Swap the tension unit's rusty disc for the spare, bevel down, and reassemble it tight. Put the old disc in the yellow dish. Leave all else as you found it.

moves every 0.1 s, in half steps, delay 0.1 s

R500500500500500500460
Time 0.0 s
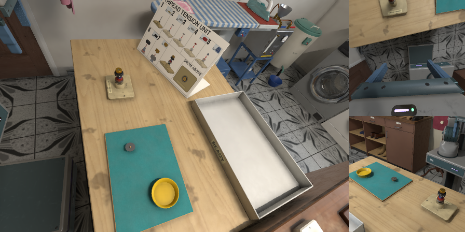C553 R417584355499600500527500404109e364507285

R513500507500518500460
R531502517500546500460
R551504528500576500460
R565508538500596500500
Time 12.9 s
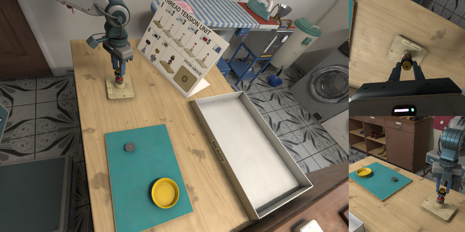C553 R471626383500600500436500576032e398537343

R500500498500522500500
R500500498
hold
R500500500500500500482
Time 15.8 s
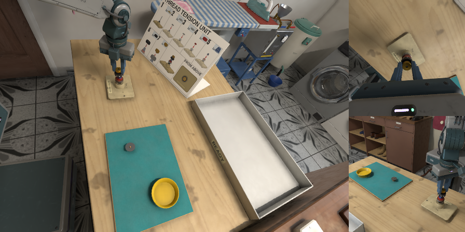C553 R472625383500600500600500508024e418534319

R500500498498374500500
R500500498498374500500
R500500498498376500500
R500500498498376500500
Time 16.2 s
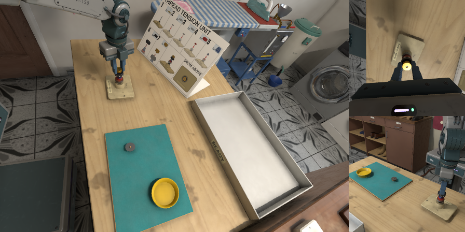C553 R472625383500600500558500582024e423535315

R500500498498374500500
R500500498498374502500
R500500498496374501500
R500500498496374501500
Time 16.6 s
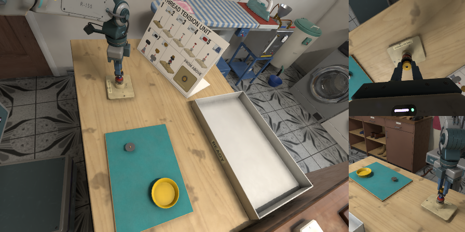C553 R472625383500600500464500593024e428538311

R500500498498378500500
R500500498498414500500
R500500498498460500500
hold
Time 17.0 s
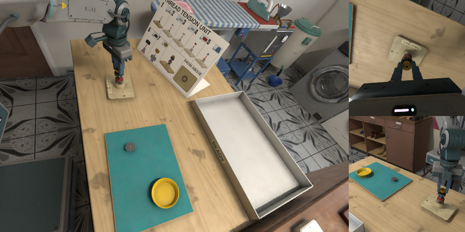C553 R472625383500600501424500565024e431540308

hold
R500500498498500500510
R500500498498500500507
R500500500500504500500
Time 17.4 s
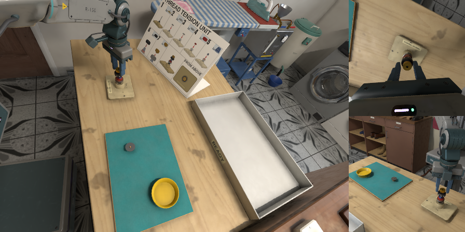C553 R472625382500600500424500565031e431540308

R498500502500540500500
R498500500500586500500
R498498502500616498500
R500498500502626498500
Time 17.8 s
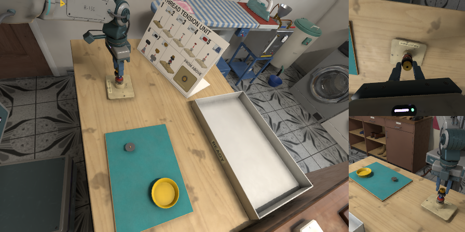C553 R472625383500600500463500593031e428538310

R500500500502626498500
R500500500502626500500
R500500500500626500500
R500498500500626500500
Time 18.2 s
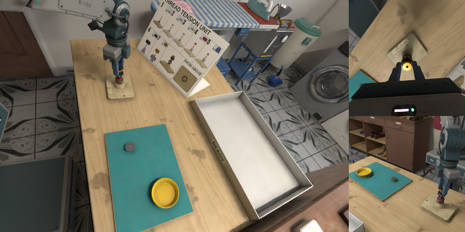C553 R472625383500600500548500588031e423536315

R500500500500626500500
R500500500502626498500
R500498500502626498500
R500498500500626500500
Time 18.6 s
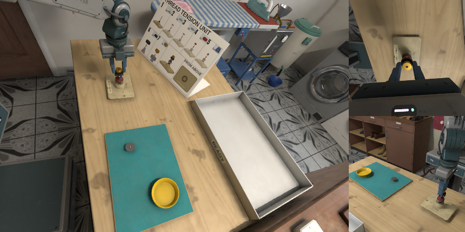C553 R472625383500600500598500520031e418534319

R500500500500626500500
R500502500500624500500
R500498498502624498500
R500498500502626500500
